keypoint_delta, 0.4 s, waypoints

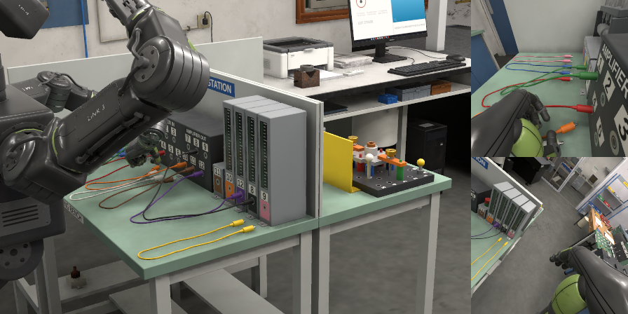R -139 270 1282, 0 100 0, 85 0 53, 96, tips 15 -12 123, 21 106 124, 4 106 125, -13 107 122, -28 104 102. L -278 676 2015, 22 86 46, 88 2 -47, 7, tips 18 -31 106, 18 -63 108, 6 -43 74, -10 -40 66, -22 -39 60. Base. Camera 710, -1 31 95, 100 3 0

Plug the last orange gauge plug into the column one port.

R500501499499499501499499501 L517516515490501508482495512t500500500i500499500m500500499r500500501l500500500 B500499500
